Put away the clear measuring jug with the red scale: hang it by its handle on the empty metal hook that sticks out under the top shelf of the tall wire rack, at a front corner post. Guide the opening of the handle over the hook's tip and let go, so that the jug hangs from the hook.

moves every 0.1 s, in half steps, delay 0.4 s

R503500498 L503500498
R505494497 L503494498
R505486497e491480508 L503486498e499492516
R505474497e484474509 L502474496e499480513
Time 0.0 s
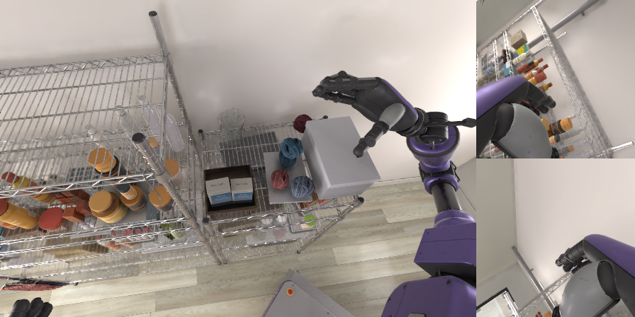C559 R570623356413497452458456579168t526482716i537682718m507683719r478684713l451681680e725737369 L416629236527499596594481473168t526519716i537318718m507317719r478316713l451319680e448733104

R505462497e484462509 L504462495e499468513
R505454497e487452509 L504454495e497458514
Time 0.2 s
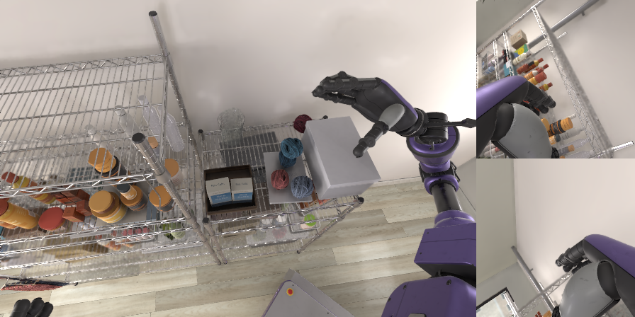C559 R570623356413497451457456579168t526482716i537682718m507683719r478684713l451681680e725738369 L416629236527499596594481473168t526519716i537318718m507317719r478316713l451319680e448733103

R505446497e489442512 L503444498e497452517
R505446497e489440512 L503444498e495450518
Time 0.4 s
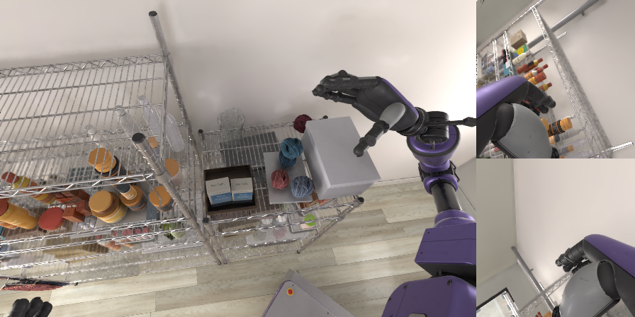C559 R570621356413497451457456579168t526481716i537682718m507683719r478684713l451681680e724737369 L416628237527499596594481473168t526519716i537318718m507317719r478316713l451319680e448732104

R505450497e491444511 L503450498e497456517
R506454498e491450508 L502454496e499462516
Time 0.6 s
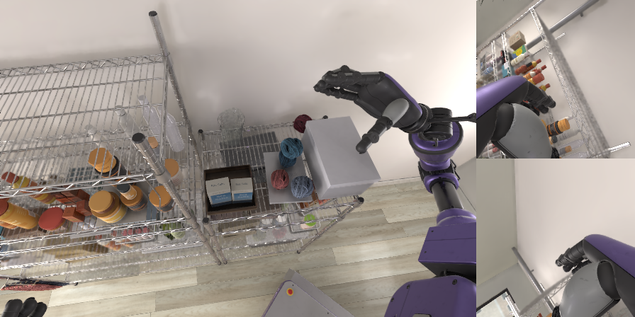C559 R570617356413497451457456579168t526481716i537682718m507683719r478684713l451681680e723735370 L416623236527499596594481473168t526519716i537318718m507317719r478316713l451319680e448728103

R504460499e492456506 L502458496e499466516
R504458499e490456507 L502458496e500466517
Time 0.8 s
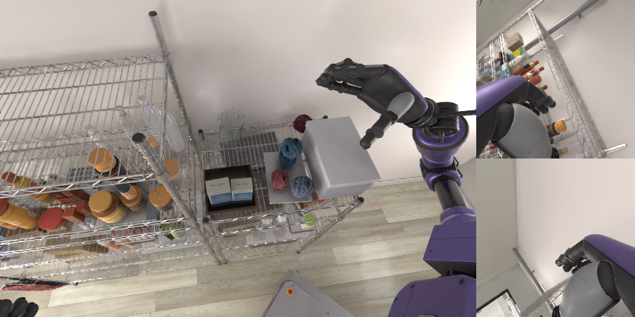C559 R570611355413497451457456579168t526481716i537682718m507683719r478684713l451681680e721730370 L416617236527499596594481473168t526519716i537318718m507317719r478316713l451319680e448722103

R505456497e490452507 L503456498e500464517
R505454497e490450507 L503454498e500462517
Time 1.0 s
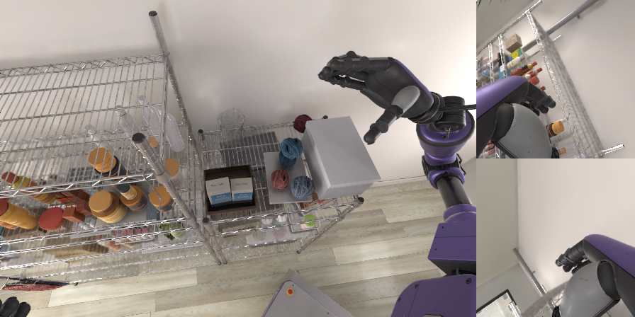C559 R570606355413497451457456579168t526481716i537682718m507683719r478684713l451681680e721725371 L416612236527499596594481473168t526519716i537318718m507317719r478316713l451319680e447716103

R505456497e490452507 L504456495e499462516
R505458497e490454507 L504458495e499466516
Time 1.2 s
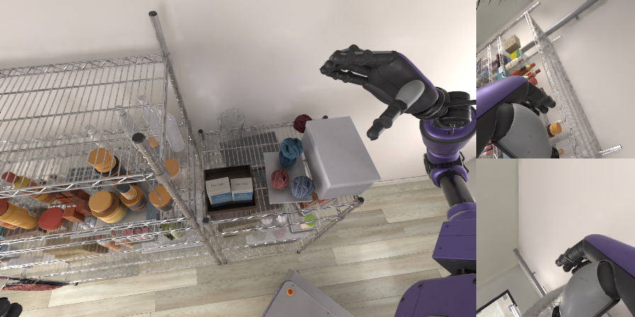C559 R570603355413497451457456579168t526481716i537682718m507683719r478684713l451681680e720721371 L416609236527499596594481473168t526519716i537318718m507317719r478316713l451319680e447712103

R505460497e490454507 L502460496e500466517
R504456499e490452507 L502456499e498464518
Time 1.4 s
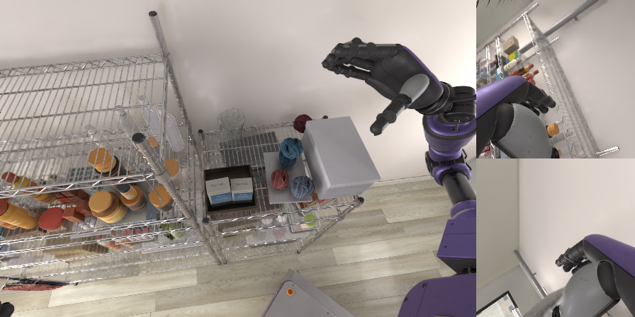C559 R570597356413497451457456579168t526481716i537682718m507683719r478684713l451681680e720717371 L416603237527499596594481473168t526519716i537318718m507317719r478316713l451319680e447707103

R504454499e490450507 L503454498e498462518
R505454497e490450507 L505454497e497460517
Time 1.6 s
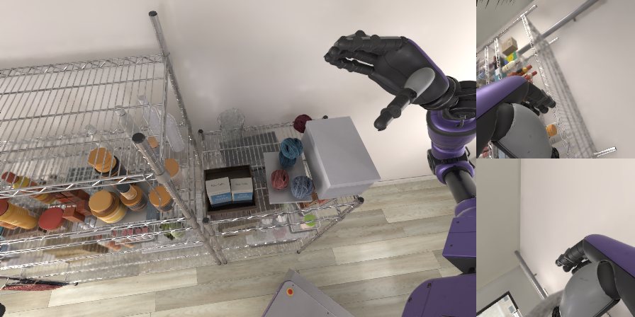C559 R570592355413497451457456579168t526481716i537682718m507683719r478684713l451681680e719712371 L416599236527499596594481473168t526519716i537318718m507317719r478316713l451319680e447703103

R505456497e490452507 L504454495e499462516
R505458497e489456505 L502456496e500462517
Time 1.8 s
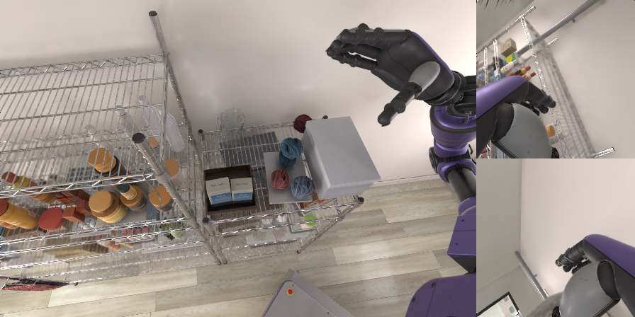C559 R570588356413497451457456579168t526481716i537682718m507683719r478684713l451681680e719708371 L416594236527499596594481473168t526519716i537318718m507317719r478316713l451319680e448698103

R505464497e487462502 L502464496e500468514
R505474497e487472502 L503474498e502478513
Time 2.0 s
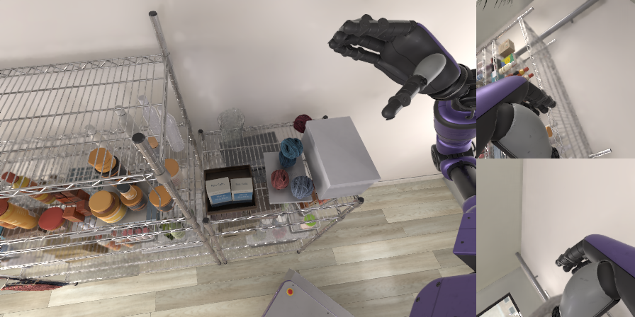C559 R570583356413497451457456579168t526481716i537682718m507683719r478684713l451681680e718704371 L416590237527499596594481473168t526519716i537318718m507317719r478316713l451319680e448694103

R505486497e488484504
Re490490507 L502494496
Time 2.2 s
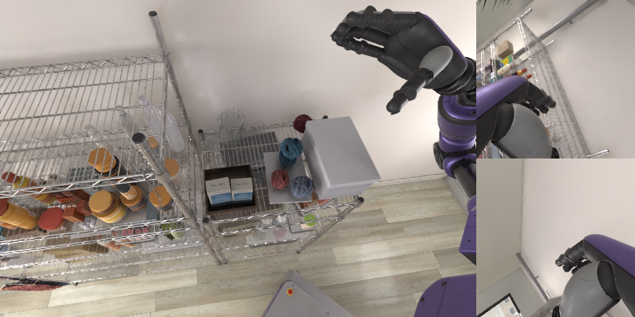C559 R570580356413497451457456579168t526481716i537682718m507683719r478684713l451681680e717700371 L416586236527499596594481473168t526519716i537318718m507317719r478316713l451319680e448689102

hold
hold
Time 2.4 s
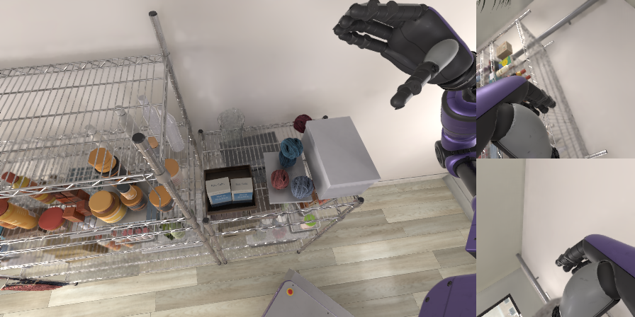C559 R570576356413497451457456579168t526481716i537682718m507683719r478684713l451681680e717696370 L416582236527499596594481473168t526519716i537318718m507317719r478316713l451319680e448685102

hold
hold
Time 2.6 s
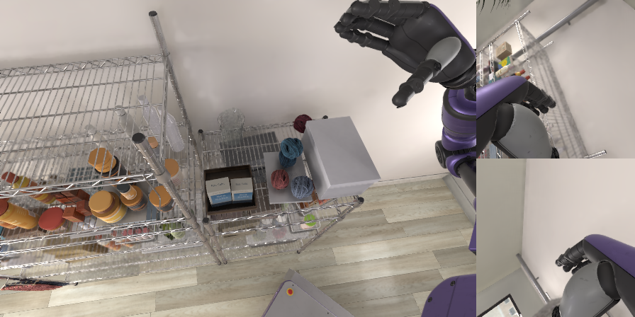C559 R570575355413497451457456579168t526481716i537682718m507683719r478684713l451681680e716695370 L416581236527499596594481473168t526519716i537318718m507317719r478316713l451319680e448683101

hold
Ri502500500m501500500r500482502l500496502
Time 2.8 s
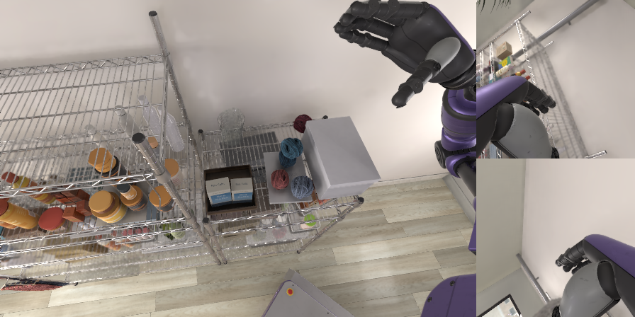C559 R570575356413497451457456579168t526481716i537682718m507683719r478684713l451681680e716696370 L416581236527499596594481473168t526519716i537318718m507317719r478316713l451319680e448683101

Ri503500500m502500500r501428488l503461511
Ri504500500m503500500r503399448l510407492
Rm503500500r504419408l513398442
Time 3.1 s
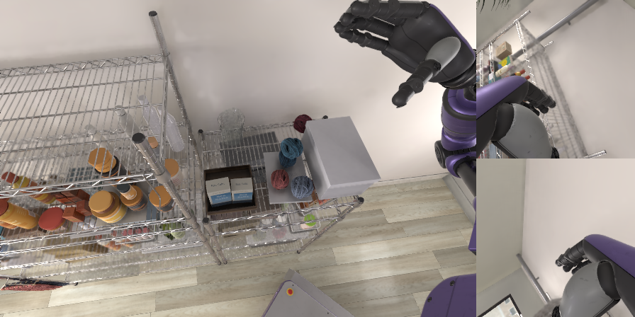C559 R570575355413497451457456579168t526481716i537682718m507683719r478684713l451681680e716696370 L416581236527499596594481473168t526519716i537318718m507317719r478316713l451319680e448683101

Rr504465429l508440421
Rr501494469l502487442
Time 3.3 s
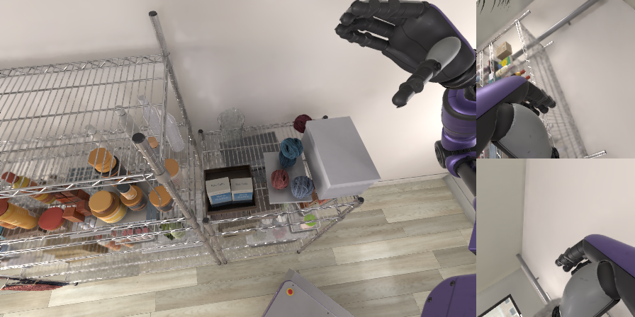C559 R570575355413497451457456579168t526482716i538682718m508683719r478669714l451676683e716696370 L416581236527499596594481473168t526519716i537318718m507317719r478316713l451319680e448683101

Rr500500495l500501480
Rt500501500i500498501m500499500r500502492l501502492
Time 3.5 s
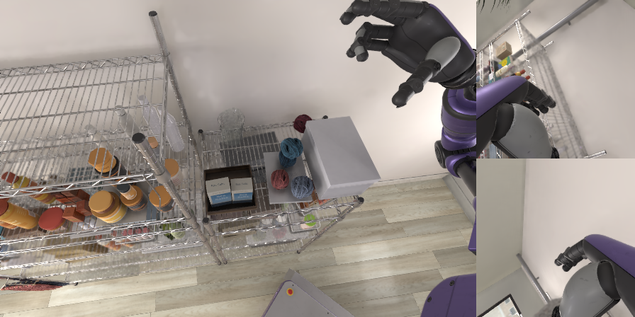C559 R570575355413497451457456579168t526481716i541682718m510683719r480586675l458601682e716696370 L416581236527499596594481473168t526519716i537318718m507317719r478316713l451319680e448683101

R496502505502500499500t500509502i500488501m500491500
R485508517502500496500t500514502i500486501m500488500l500501497
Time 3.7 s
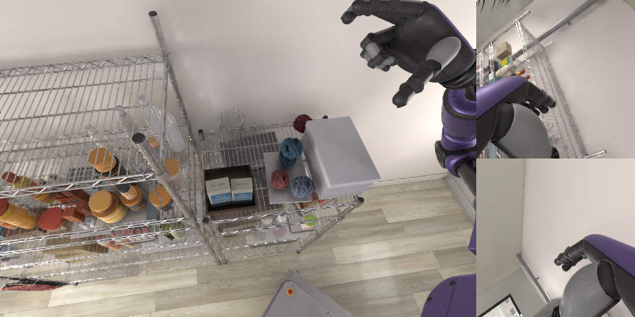C559 R570575355413497451457456579168t526481716i541682718m511683719r482569624l463566618e716696370 L416581236527499596594481473168t526519716i537318718m507317719r478316713l451319680e448683101

R467516533505500494500t500513501i500489499m500488500r500500499
R453524547508500490500i500490499m500488500
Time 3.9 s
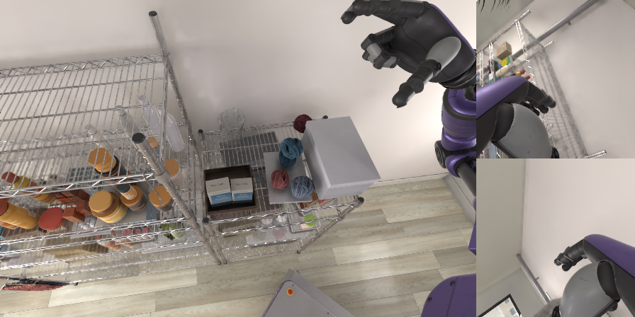C559 R570575355413497451457456579168t526481716i541682718m511683719r482569622l463567608e716696370 L416581236527499596594481473168t526519716i537318718m507317719r478316713l451319680e448683101

R443534559508502487500i500488500m500488500
R439538564509504484500i500487500m500488500
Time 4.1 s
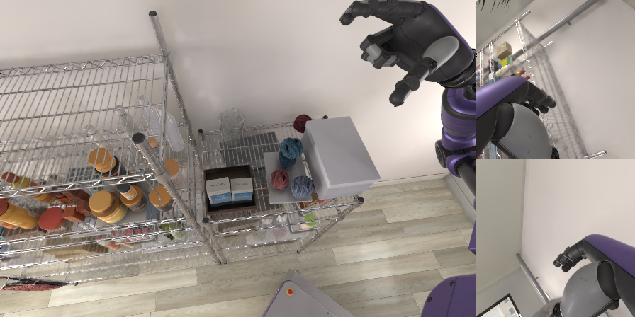C559 R570575356413498452457456579168t526483717i541677720m511680719r483570617l463568605e716695370 L416581236527499596594481473168t526519716i537318718m507317719r478316713l451319680e448683101

R443538561510504483500t500504498i500487500m500488500e481438532
R449534557510506483500t500510500i500488500m500488500e476436531
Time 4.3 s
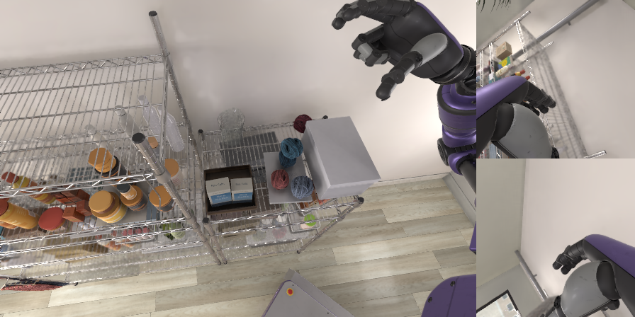C559 R564578360413503451455455577146t526495718i541666719m511669719r483570616l463568604e717692371 L416581236527499596594481474168t526519716i537318718m507317719r478316713l451319680e448683101

R453534555509510484500t500512500i500487500m500488500e470450528
R453534555510510483500t500512500i500488500m500488500e430492529
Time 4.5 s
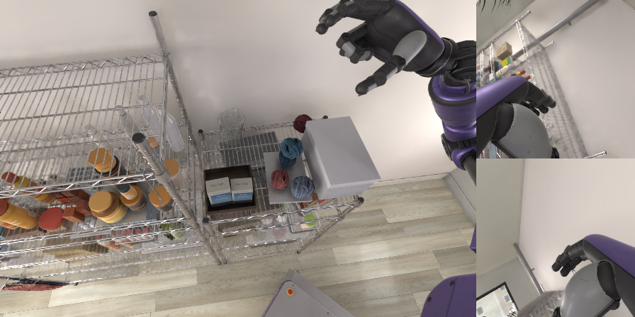C559 R557582367414510450451455575135t527498719i541657719m511661719r483570616l462568604e718686374 L416581236527499596595481474168t526519716i537318718m507317719r478316713l451319680e448683101

R450538554512508482500t500511500i500488500m500488500e398508532
R443544554514508481500t500511500i500495500m500488500e397502530
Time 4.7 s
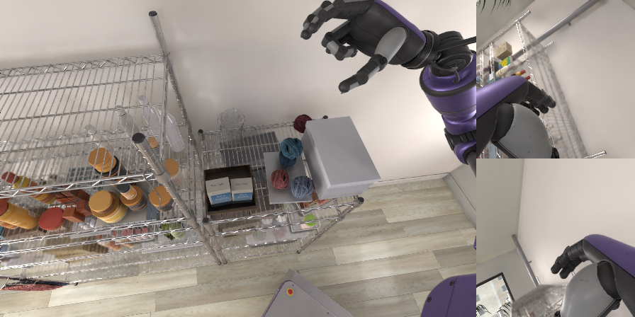C559 R550587373416518449447455572124t527501718i541648719m511653719r483570616l462568604e717679377 L416581236526499596595481474168t526519716i537318718m507317719r478316713l451319680e448683101

R438548555515508480500t500511500i500496500m500495500
R438552555517508479500t500511500m500496500
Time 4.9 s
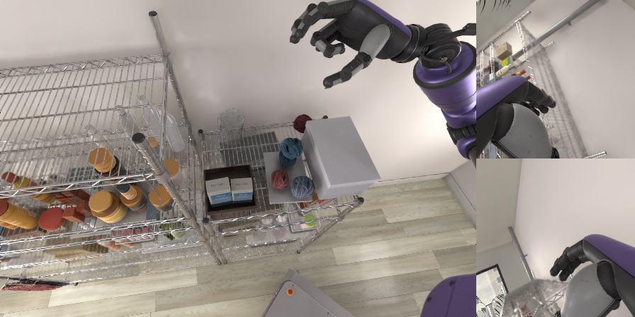C559 R544591379417526451445455571107t527509718i541640719m511644719r483570616l462568604e716673379 L416581236526499596595481474168t526519716i537318718m507317719r478316713l451319680e448683101

R441556553518508478500t500511500
R444560549518508478500t500503500i500498500m500497500r500500499
